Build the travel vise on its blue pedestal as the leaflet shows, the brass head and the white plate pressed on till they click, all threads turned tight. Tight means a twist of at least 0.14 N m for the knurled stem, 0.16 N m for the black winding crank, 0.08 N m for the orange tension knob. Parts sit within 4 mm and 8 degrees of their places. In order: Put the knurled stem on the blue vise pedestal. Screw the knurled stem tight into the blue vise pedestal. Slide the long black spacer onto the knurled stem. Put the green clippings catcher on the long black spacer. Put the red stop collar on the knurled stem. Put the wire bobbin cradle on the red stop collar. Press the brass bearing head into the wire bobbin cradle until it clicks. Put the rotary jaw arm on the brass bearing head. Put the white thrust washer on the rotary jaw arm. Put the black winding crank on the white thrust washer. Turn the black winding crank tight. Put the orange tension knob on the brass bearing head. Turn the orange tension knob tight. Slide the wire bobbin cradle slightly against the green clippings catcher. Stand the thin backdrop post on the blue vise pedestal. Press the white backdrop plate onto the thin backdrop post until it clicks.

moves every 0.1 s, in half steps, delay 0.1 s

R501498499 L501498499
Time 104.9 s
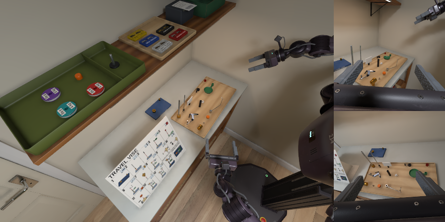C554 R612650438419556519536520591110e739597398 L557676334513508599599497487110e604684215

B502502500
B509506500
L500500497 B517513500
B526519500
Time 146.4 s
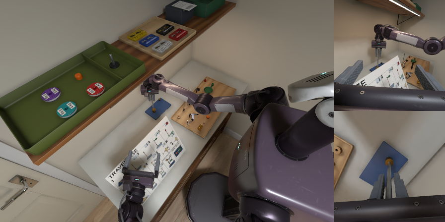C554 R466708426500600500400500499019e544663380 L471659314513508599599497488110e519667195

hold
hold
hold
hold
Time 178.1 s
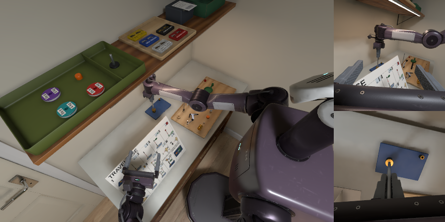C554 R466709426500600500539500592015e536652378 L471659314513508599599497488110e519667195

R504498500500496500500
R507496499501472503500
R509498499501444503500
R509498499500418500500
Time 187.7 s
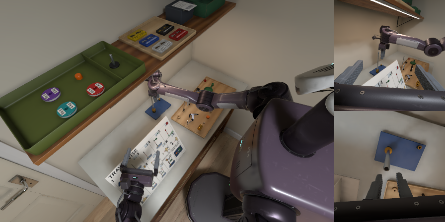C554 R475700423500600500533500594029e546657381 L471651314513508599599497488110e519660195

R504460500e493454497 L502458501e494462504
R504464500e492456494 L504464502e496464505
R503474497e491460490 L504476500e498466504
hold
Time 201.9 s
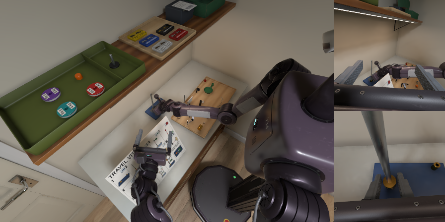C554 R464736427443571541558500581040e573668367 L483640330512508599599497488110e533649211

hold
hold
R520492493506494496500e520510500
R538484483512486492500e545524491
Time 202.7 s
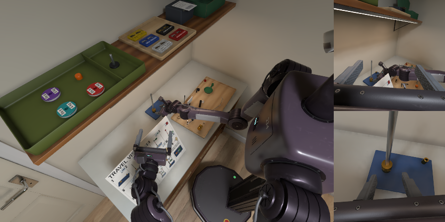C554 R476731421443571542544483588052e586674363 L484640330512508599599497488110e533648211

R560476471522476485500
R562476472522476485500
R562476472522478485500e570508510
R561476469522478485500e567504516
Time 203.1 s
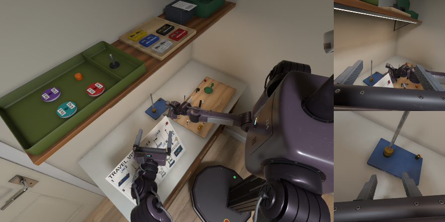C554 R489726415443570543525465590052e602678360 L483640330512508599599497488110e532648211

R559478469522478485500e563500516
R556480472522478485500e558498518
R543482477525480487500e543496523
R529486482529482488497e526496526
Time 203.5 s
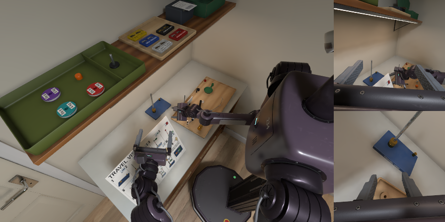C554 R502721408443569546505448585052e618678363 L484640330512508599599497488110e532649211

R520488484533482490500
R516490483533484490500
R515488485533484490500
R515488485533484490500
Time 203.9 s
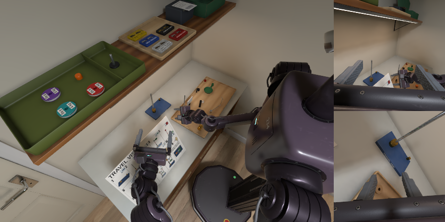C554 R506718404442561554490429569051e623677368 L483640330512508599599497488110e532648211

R516488483533484490500
R516488483533484490497
R516488483531484489500e504498515
R514488482531484489500e504498517
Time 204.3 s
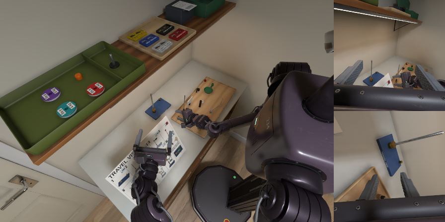C554 R509715399439551560475415547046e625677371 L484640330512508599599497488110e532648211

R513488484532484492500
R513488484532484492500
R516488483533484490500
R515488480533484490497
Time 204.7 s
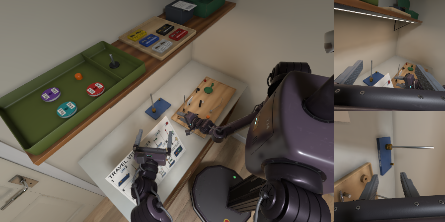C554 R511713396434540564464409521046e627676374 L483640330512508599599497488110e532649211

R515490480533484490500
R514488482531484489500
R514488482530484491500
R514490482530484491500
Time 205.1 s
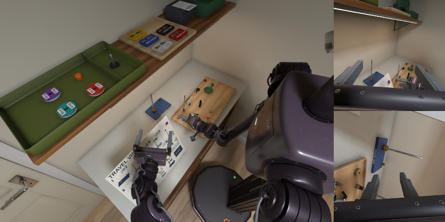C554 R514710391429530564456411493043e629675376 L483640330512508599599497488110e532649211

R513490484531484487500e503494523
R513490486531484487500
R513492490530484487500
R513496490529484484500
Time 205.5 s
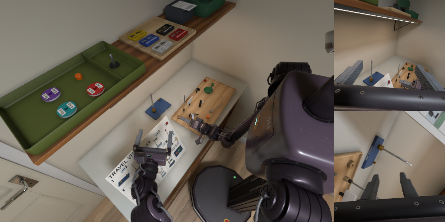C554 R517708387424522561450420467043e631674380 L483640330512508599599497488110e532648211

R512494492529484484500
R511496494528484481500
R510498496528484479500
R512498498528484481497
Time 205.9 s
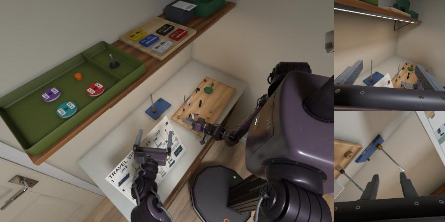C554 R519708386419520555446437444043e633672385 L484640330512508599599497488110e532648211

R510500502526484481500
R509502504525486478500
R508500506525488476500
R510502507524488475500e499488532
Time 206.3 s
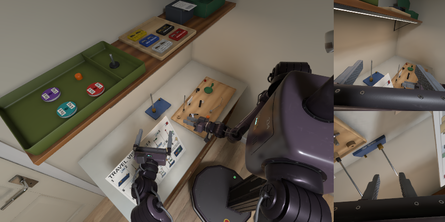C554 R521708386417523550445460427040e635669391 L484640330512508599599497488110e532648211

R509504508524486475500
R509506510524486473500
R508504512524488475500
R509504510524488475500
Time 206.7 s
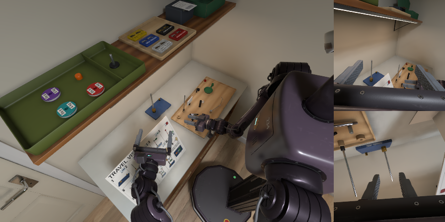C554 R522709388417531547447486416040e636666398 L483640330512508599599497488110e532649211

R509504510524488473500
R509504510524488473500
R511504511524488475500
R511506511522488474500
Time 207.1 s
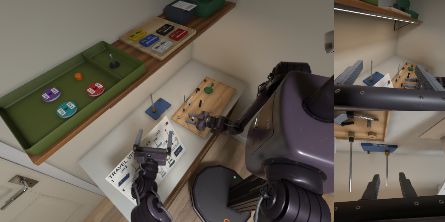C554 R524710390420538546456512411040e636663402 L484640330512508599599497488110e532649211

R510504513523490473500
R508504512524488475500
R509504510524488475500
R511504511524488473500e490494513
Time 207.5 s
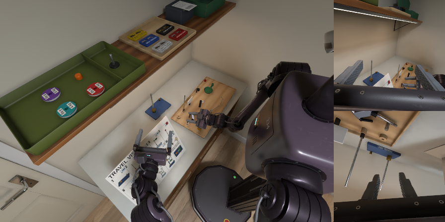C554 R525712393424546546469536412040e636661405 L484640330512508599599497488110e532649211

R511504511524488473500e488494512
R510504513524488475500
R512504514522488474500
R512504514523488473500
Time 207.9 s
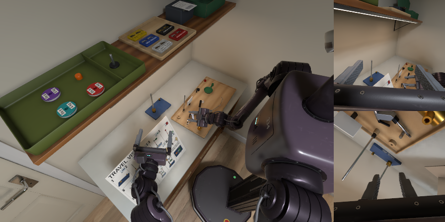C554 R527713396429552548486557419040e634660408 L483640330512508599599497488110e532648211

R512504514523488473500
R513504514522486474500
R514502517520486474500
R514502517521486472500
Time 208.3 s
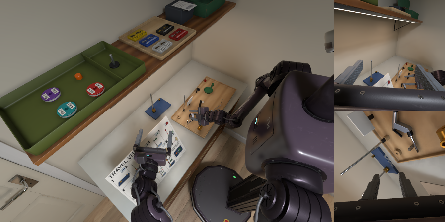C554 R530714399435557550508571430040e633659409 L483640330512508599599497488110e532648211

R516504518521486472500
R516504518518486473500
R517502520516486472500
R519502521517484470500
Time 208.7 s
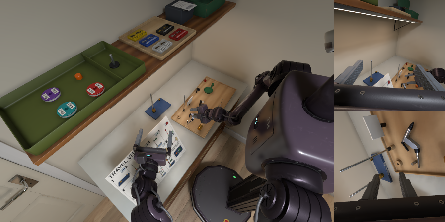C554 R533715403443563553531576443040e632657412 L484640330512508599599497488110e532648211

R519504521517484470500
R518504523517484470500
R520502524515484470500
R522502525513486469500
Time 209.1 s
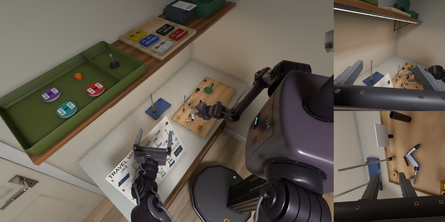C554 R537716408452569554555572458040e631654416 L484640330512508599599497488110e532648211

R522502525513486471500
R522502525513484471500
R522502525513484469500
R522502525515484470500
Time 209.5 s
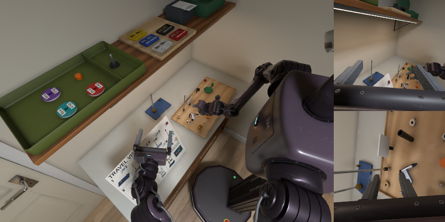C554 R541716414462573557575560473040e631649420 L484640330512508599599497488110e532648211

R524500525515484470500
R524500525513484469500
R522502525513484469500
R522500525513486471500
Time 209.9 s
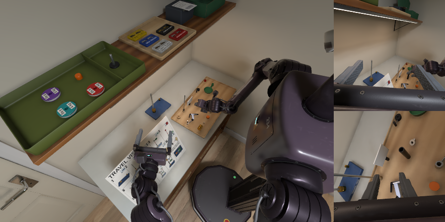C554 R546717420473575561590542489040e630645424 L484640330512508599599497488110e532648211

R522500525513486471500
R523500523513486471500
R513498514508490482500
hold
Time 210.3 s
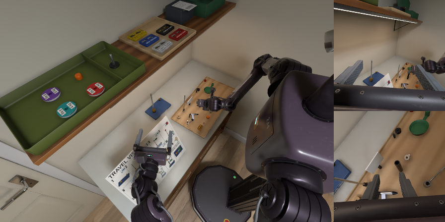C554 R550717426482573565598521503040e628641427 L484640330512508599599497488110e532648211

hold
hold
hold
R502500496
R501500494
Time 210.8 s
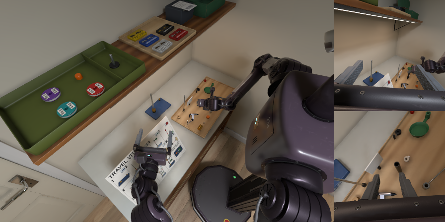C554 R550717426482574565598521504040e628641427 L484640330512508599599497488110e532648211

hold
hold
hold
R511498509505494487500
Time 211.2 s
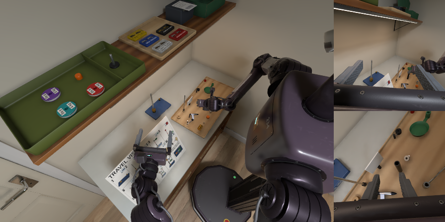C554 R550717425482574565598521504040e627641427 L484640330512508599599497488110e532648211

R520500519510488476500
R517500520511486474500
R516500518509488478500
R509498510507494488500
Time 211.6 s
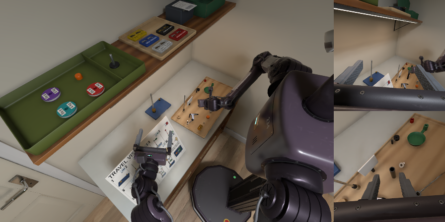C554 R553717429488571569599504513040e627638429 L484640330512508599599497488110e532648211

R506498501
hold
hold
R500514504
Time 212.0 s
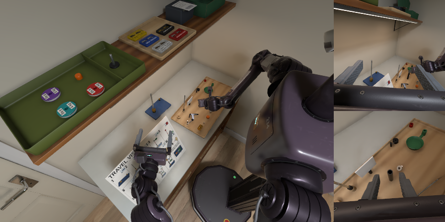C554 R554717430490570571599500514040e625637430 L484640330512508599599497488110e532648211

R499530513498500499500
R500540520
R501544522
R500540522
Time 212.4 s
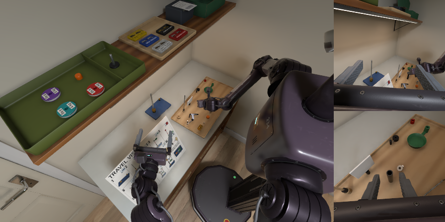C554 R554724434490571570599500514040e628642426 L484640330512508599599497488110e532648211

R500532520
R499524517
R499518513
R499510506499500502500
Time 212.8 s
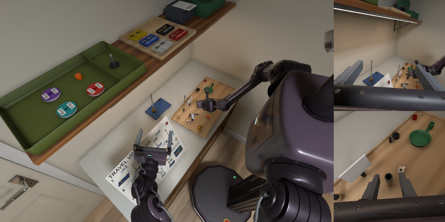C554 R553731438490571570599500514040e631648421 L484640330512508599599497488110e532648211

hold
hold
R501498498500500500460
hold
hold
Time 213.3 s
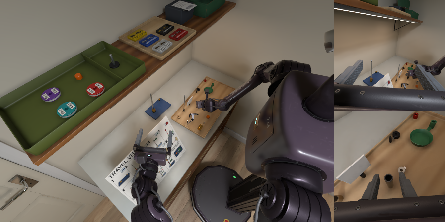C554 R553732439490571570599500514040e632649420 L484640330512508599599497488110e532648211

R503498499
hold
hold
hold
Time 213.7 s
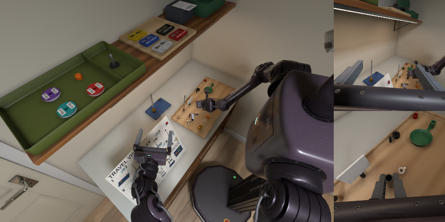C554 R553732439490571570599500514015e632648420 L484640330512508599599497488110e532648211

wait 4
R502498501
hold
hold
hold
R501480498
R501460498
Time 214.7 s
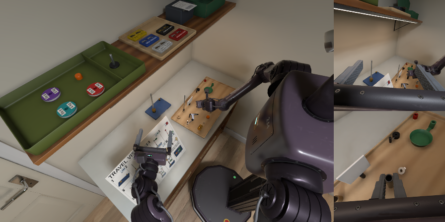C554 R553732439490571570599500514015e632648420 L484640330512508599599497488110e532648211

R494438499500498500500
R486422496500496500500
R474410495500494500500
R465406496500492500500
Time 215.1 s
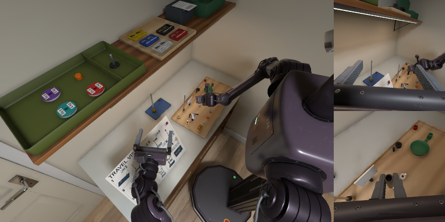C554 R550717439488571569599500517015e634643423 L484640330512508599599497488110e532648211

R461404494500490500500
R459402493502490501500
R459402493502490501500e481514498
R459402495500490500500
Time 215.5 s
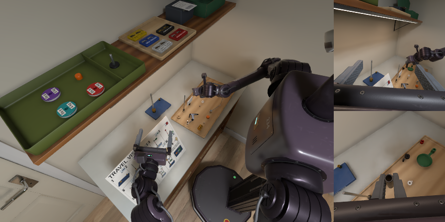C554 R541695438483571568597500524015e636643422 L484640330512508599599497488110e532648211

R450408494500490500500
R440416492502486501500
R423432491502482501500
R410452488500478500500
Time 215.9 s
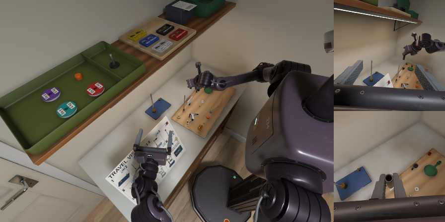C554 R529676436476571566594500534015e629650421 L484640330512508599599497488110e532649211

R398472485500476500500
R393488485499476502500
R393498485499474502500
R394502483501472503500
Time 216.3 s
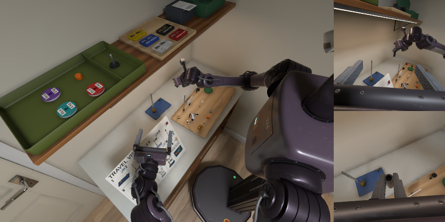C554 R505671433466572561587500549015e611659414 L483640330512508599599497488110e532649211

R396502484501474503500
R396502484499474502500
R396502484499474502500
R402502484499476502500
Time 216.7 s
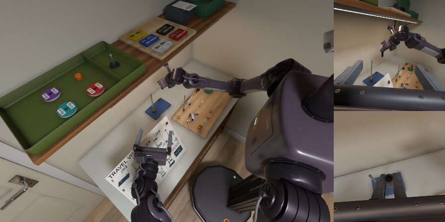C554 R481671430454571553575500566015e593664406 L484640330512508599599497488110e532649211

R419502487499480502500
R439502489501484503500e451492472
R471500496
hold
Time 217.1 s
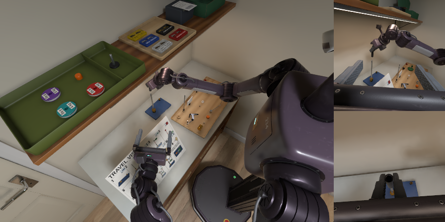C554 R464672427447571546565500576015e580663399 L483640330512508599599497488110e533648211

R506500502500500500500
hold
R504504502
R503516503
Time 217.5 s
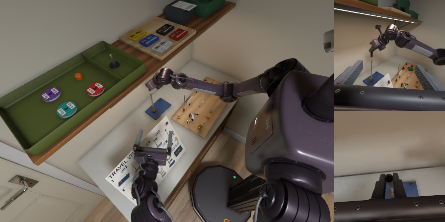C554 R464672427447571546565500576015e579663398 L484640330512508599599497488110e533648211

R506528507500498500500
R507530505
R506528502
R504522502
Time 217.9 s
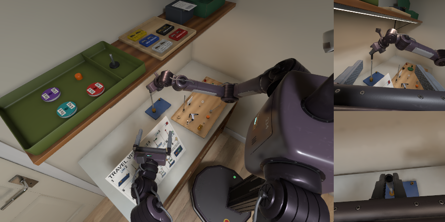C554 R464678428446571546565500576015e581664398 L483640330512508599599497488110e533648211

R504518502
hold
R504508502
hold
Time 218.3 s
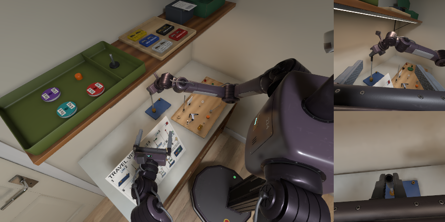C554 R464681428446571545564500576015e582664398 L483640330512508599599497488110e533648211

hold
R506518502
R506542502
R504564502
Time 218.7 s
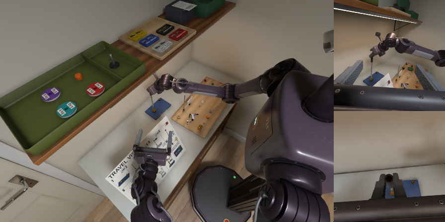C554 R464684428446571545564500576015e583665398 L483640330512508599599497488110e533648211

R503576503500500500500e505508489
R503582503
R506586502
R506584502
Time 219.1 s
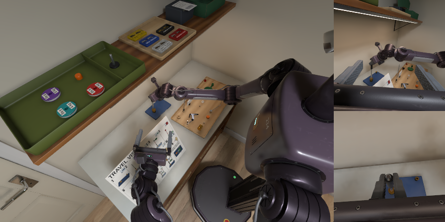C554 R464701428446571545564500576015e584666396 L483640330512508599599497488110e533648211

R506584502
R505572504e487502484
R505556504e486502483
R506540502
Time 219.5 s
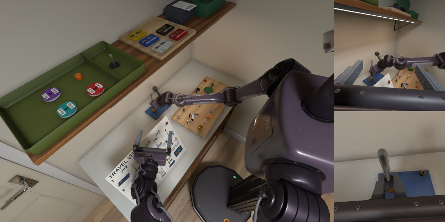C554 R464718428446571545564500577014e584667394 L483640330512508599599497488110e533648211

R506526502500500500525
R505512504
hold
hold
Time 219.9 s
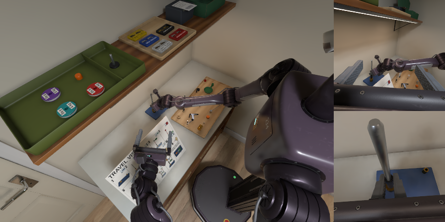C554 R464723428446571545564500577014e583667393 L483640330512508599599497488110e533648211

hold
hold
hold
R501498498
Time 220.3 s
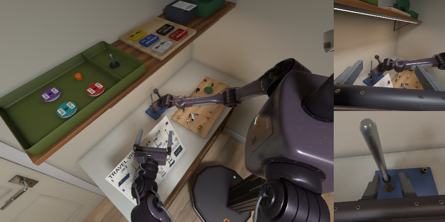C554 R465723428446571545564500577039e583667393 L484640330512508599599497488110e533648211

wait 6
R504498502
hold
hold
R502498501
